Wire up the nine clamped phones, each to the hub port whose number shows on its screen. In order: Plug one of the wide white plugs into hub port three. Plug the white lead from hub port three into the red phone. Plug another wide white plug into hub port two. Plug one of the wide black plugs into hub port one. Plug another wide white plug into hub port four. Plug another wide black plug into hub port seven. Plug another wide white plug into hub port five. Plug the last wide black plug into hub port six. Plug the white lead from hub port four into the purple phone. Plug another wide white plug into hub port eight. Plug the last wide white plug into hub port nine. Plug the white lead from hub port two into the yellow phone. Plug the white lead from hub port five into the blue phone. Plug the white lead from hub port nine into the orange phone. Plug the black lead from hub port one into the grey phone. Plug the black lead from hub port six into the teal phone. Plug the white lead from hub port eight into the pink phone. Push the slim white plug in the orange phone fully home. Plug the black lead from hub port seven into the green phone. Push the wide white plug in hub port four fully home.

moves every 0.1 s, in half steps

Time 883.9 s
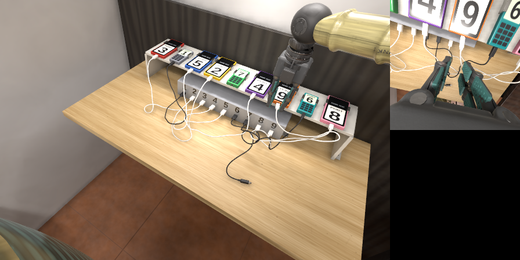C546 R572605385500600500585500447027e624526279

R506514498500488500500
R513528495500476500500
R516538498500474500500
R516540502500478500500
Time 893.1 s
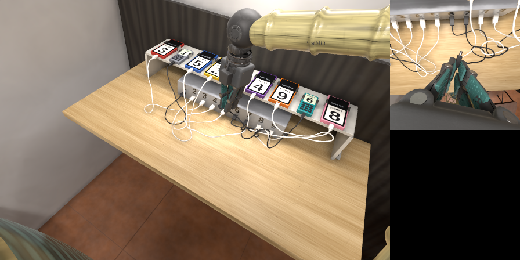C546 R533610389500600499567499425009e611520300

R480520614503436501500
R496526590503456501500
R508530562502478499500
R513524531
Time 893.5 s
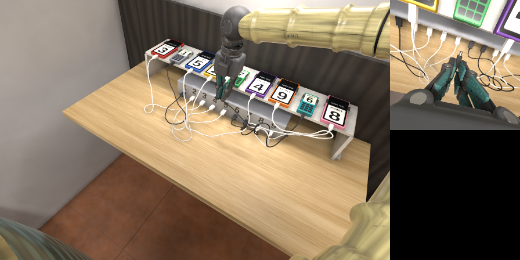C546 R533615406500600499585499447009e603525314

R510514513
R504506505
hold
R500500500
hold
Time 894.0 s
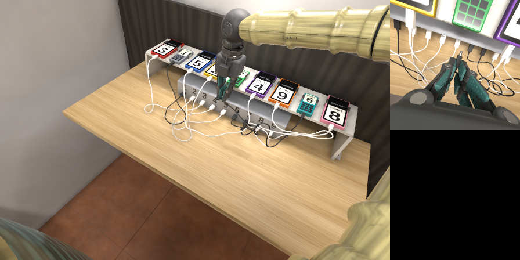C546 R534617407500600499584500446009e602526315

hold
hold
R504500516
R511498532
R515500537503500501500
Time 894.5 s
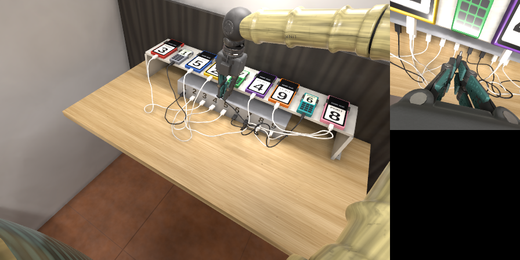C546 R535616410500600499584500446009e601527316

R514500533
R512500525
R510498520
hold
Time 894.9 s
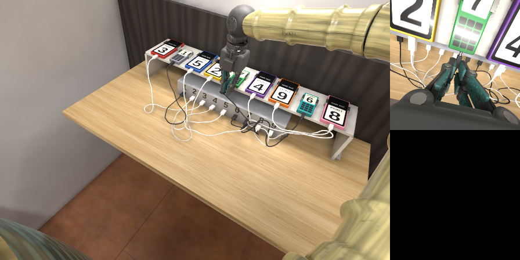C546 R538617416499600500585501447009e600528318

R502498506
hold
hold
R506498508
R510498513
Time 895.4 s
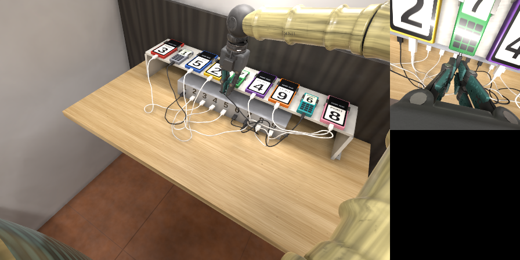C546 R538617416499600500585500447009e600528318

R511498515
R512498519
hold
hold
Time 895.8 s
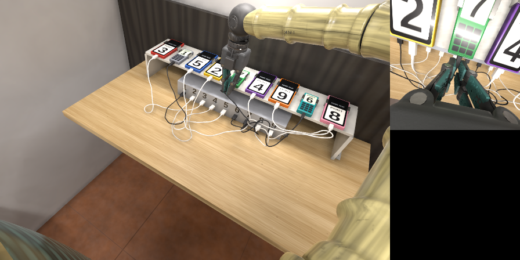C546 R539617417499600499585500447009e599529319

hold
R503498503
R499498498
R498498496
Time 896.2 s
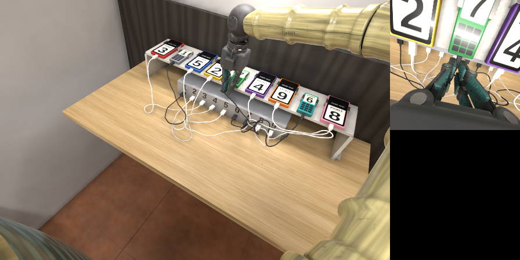C546 R539617417499600500585501447009e600528318

R498498496
hold
hold
R498498496499500498510
R498498496499500498508
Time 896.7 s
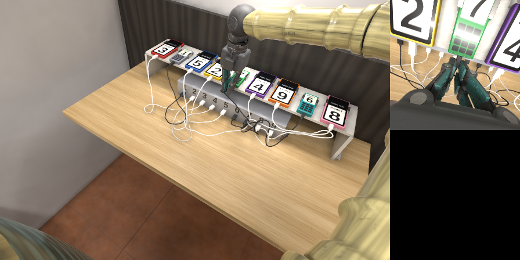C546 R539617417500600500585500447013e600528318

hold
hold
R497492499
R497478499
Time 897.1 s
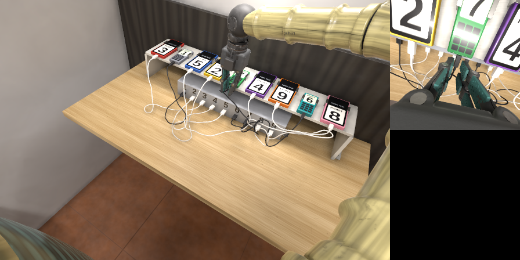C546 R539616417500600500585500447017e600528318

R495464493500500500507
R489456483
R482456477
R479458476
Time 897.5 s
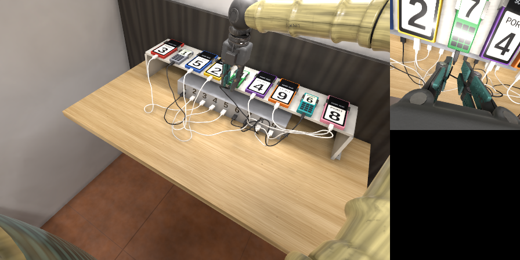C546 R539610415501600501584499446023e601524316

R476462479
R477466481
hold
R481474486496498506500
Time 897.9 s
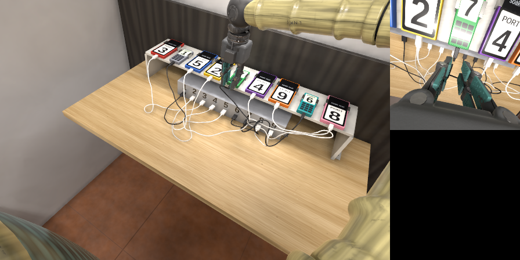C546 R538608414503600502584499446023e601522315

hold
hold
R486482493
R491490499
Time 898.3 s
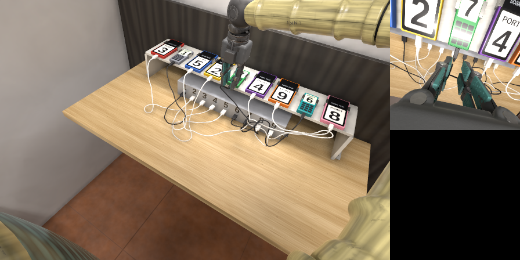C546 R538609415503600502584499446023e601523315

R496494506
R503496512
R506494515
R515500520
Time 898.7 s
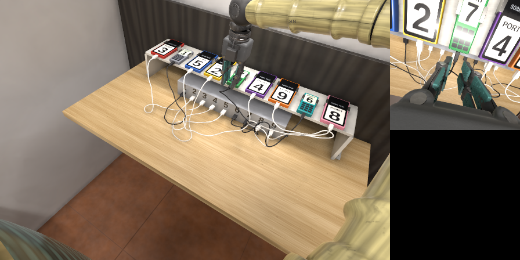C546 R539608417501600501585500447024e600524317

R513502516
R508498510
hold
R498498501
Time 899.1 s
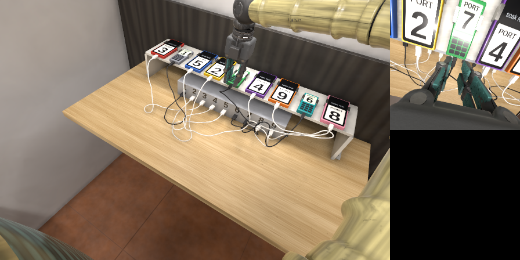C546 R541608420500600500585500447024e599525317

hold
hold
hold
hold
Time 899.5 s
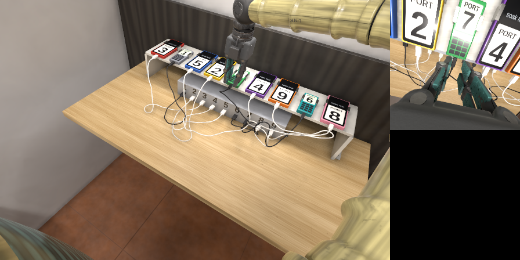C546 R541608420500600500585500447024e599525318

R481494501504500498489
R461490501508500494500
R439484495513500490500
R426484487517500489500
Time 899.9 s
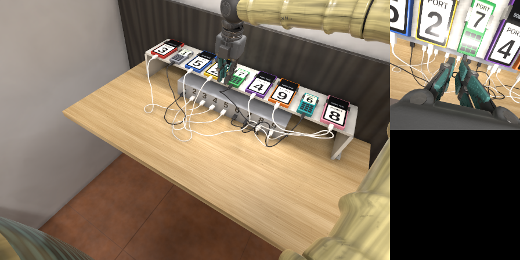C546 R532606419505600508585500447013e597522319

R425496470521500487500
R439512456524500486500
R457534457521500487500
R469548467514500492500
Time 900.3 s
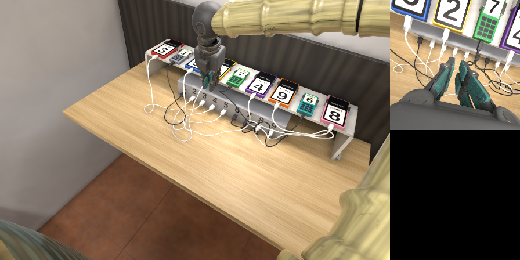C546 R520610411515596523585500447013e593515319

R484562483507500495500
R496566495
R500568500e501534517
R501566502500500500511e501538517
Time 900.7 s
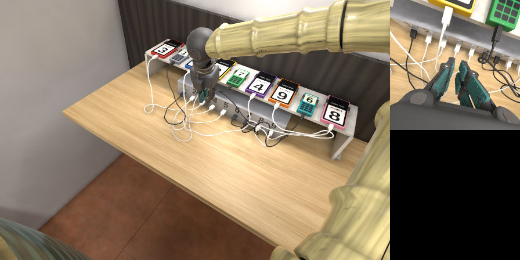C546 R519625410516596525585500447013e592520322

R500562500
R499554498
R499548498
R499542498
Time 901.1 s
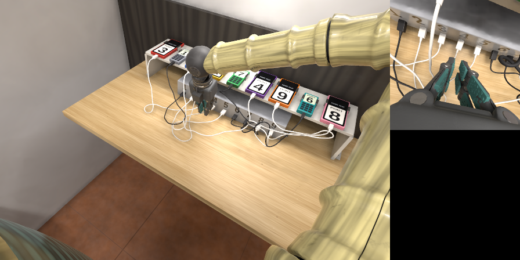C546 R519637410516596525585500447014e591526326

R499530498
R499514498
R499504498
hold
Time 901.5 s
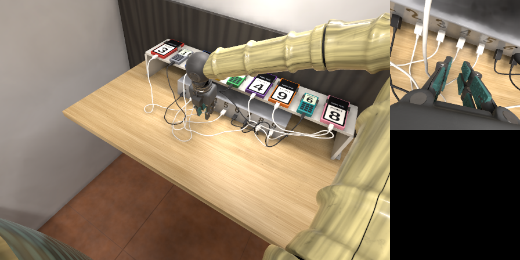C546 R519640410516595525585500447024e591528327

hold
R502510506500500500504
R505518511
R506524515
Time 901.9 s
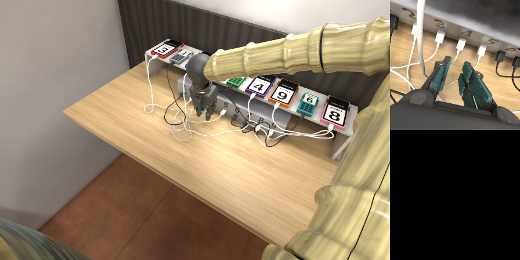C546 R520643411516596525585500447028e590529328

R509524516
R509522516
R505518513
R503510507
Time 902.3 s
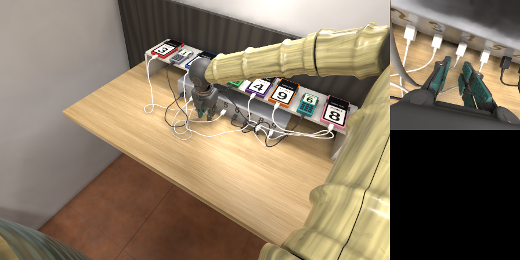C546 R521647414516596525585500447028e589532330

hold
hold
R499498498500500500472
R498500501
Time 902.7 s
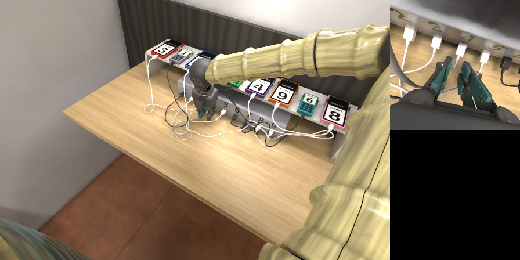C546 R521647414516596525585500447014e589532330

hold
hold
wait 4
R505498502
R509498505
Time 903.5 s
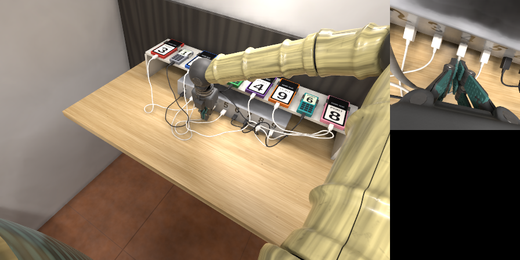C546 R521647414516596524585500447003e589532330

R510500509
R510500513
hold
R509500511
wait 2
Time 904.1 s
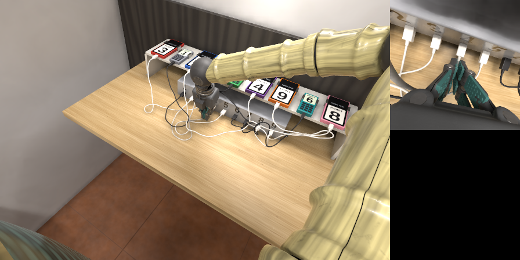C546 R522647414515596524585500447003e590533329

R503500503
R501500497
R500500496
hold
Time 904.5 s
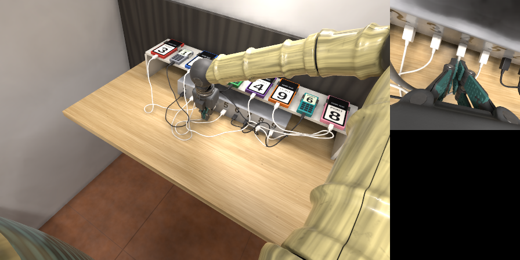C546 R522647414516596525585500447003e590532329

R498498496500502500500
hold
hold
R498498496500500500514
hold
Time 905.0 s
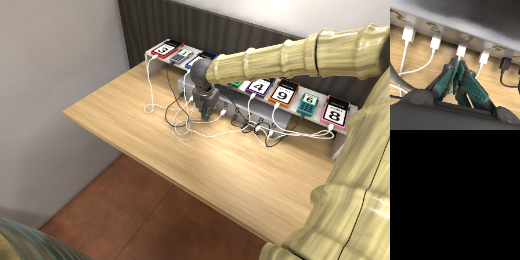C546 R522647414516596525585500447011e590532329

hold
R500500500
R499500498
R494490492
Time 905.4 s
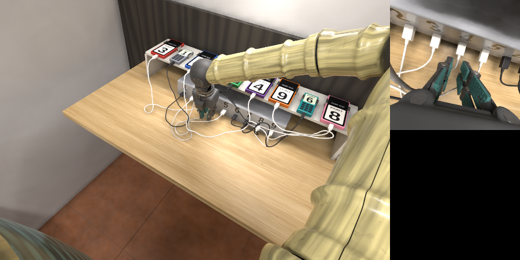C546 R522647413516596525585500447020e590532329

R489476485
R488466481e505488491
R488462481
R492450486
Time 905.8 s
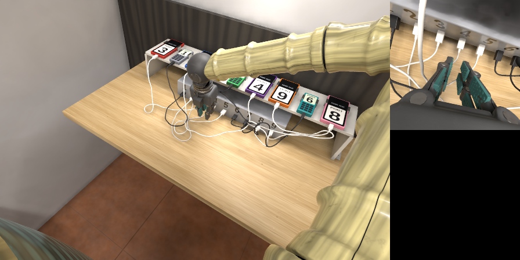C546 R519639410516595525585500447020e591529327

R494436490
R494424492
R494414490
R491406482
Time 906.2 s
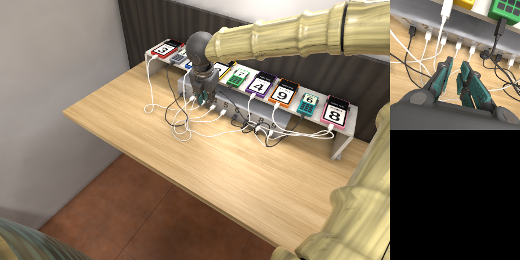C546 R518622407516595525585500447020e592520322

R487402473498500501540e509456468
R480406461494500502500e509460468
R472414447491500504500e507462469
R465424435489500505500
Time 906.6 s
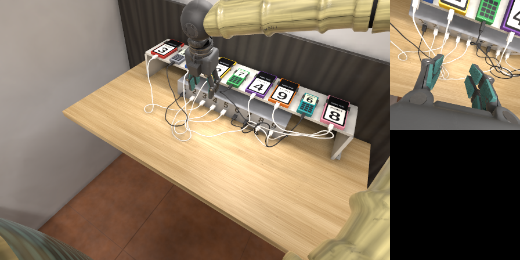C546 R513602398513597522585500447060e594511315

R462432427488500507500
R463440431488500507500
R469450439490500506500
R476464456491500504500
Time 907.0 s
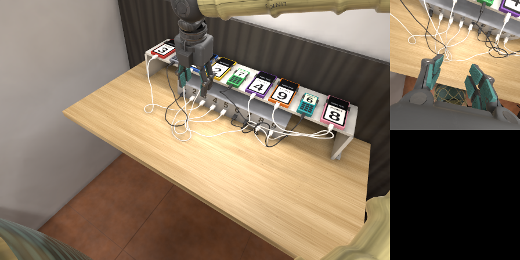C546 R506590384509599515585501447060e596504309

R482478471
R489490485496500502500
hold
hold
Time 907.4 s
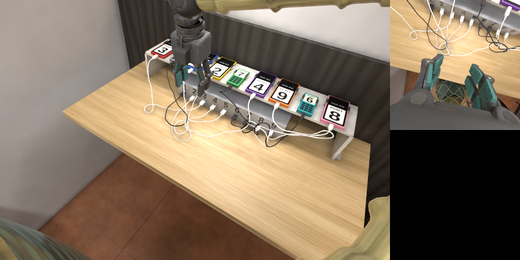C546 R504588381508599513585500447060e596503307

hold
R498500501
hold
hold
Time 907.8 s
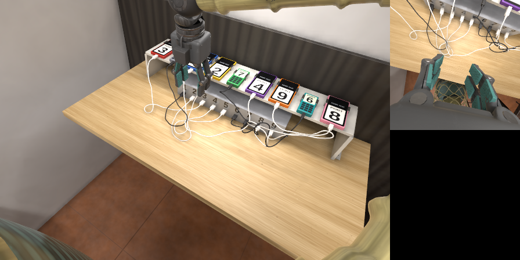C546 R504588381508599513585500447060e596503308

hold
hold
hold
hold
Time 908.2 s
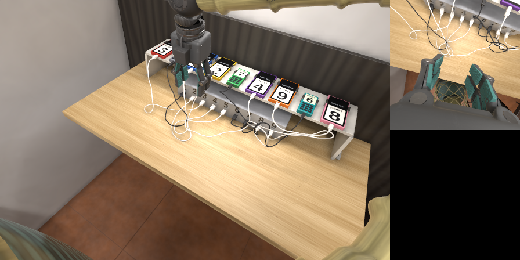C546 R504588381508599513585500447060e596503308

hold
hold
hold
hold
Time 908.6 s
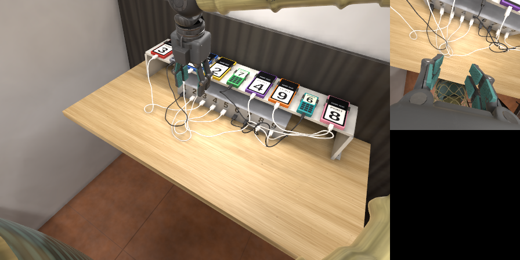C546 R504588381508599513585500447060e596503308

done
